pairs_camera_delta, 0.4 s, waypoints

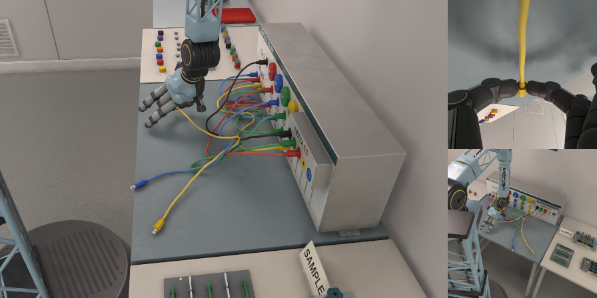R -154 -134 1262, -33 43 84, -83 29 -48, 10, tips 0 -18 156, 30 108 169, 0 15 159, -30 103 173. Camera 1566, 3 -79 -62

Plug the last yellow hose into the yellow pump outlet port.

position x=-2 y=-82 z=-52 rotation rx=-2.7 ry=+3.7 rz=+2.5 grip=-10 thumb thumb_x=+0 thumb_y=+13 thumb_z=-8 index index_x=+0 index_y=-14 index_z=+7 middle middle_x=+0 middle_y=-23 middle_z=-15 ring ring_x=+0 ring_y=-7 ring_z=+3
